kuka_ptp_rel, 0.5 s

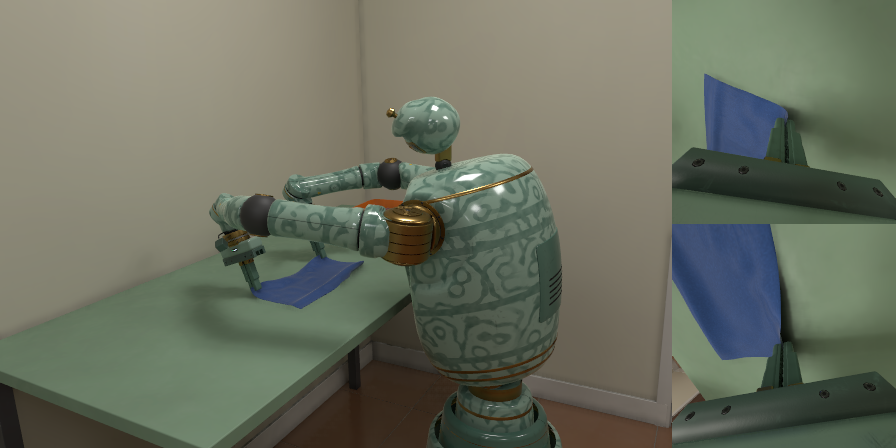R joints 110 18 -103 59 155 -122 -8, 583 -149 24, -34 -1 -94, 94 1 -34, 2. L joints 113 18 -109 59 157 -118 -12, 585 158 26, -34 -1 -94, 94 1 -34, 2. Torso joints 204. Base. Camera -395 1278 548, 53 -82 -24, -85 -53 -5

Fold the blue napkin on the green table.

R: PTP_REL {A1 -0.04, A2 -0.18, A3 0.03, A4 -0.40, A5 0.05, A6 -0.15, A7 -0.12}
R: GRIP(16.9)
L: PTP_REL {A1 -0.04, A2 -0.16, A3 -0.02, A4 -0.37, A5 0.07, A6 -0.12, A7 -0.12}
L: GRIP(17.0)
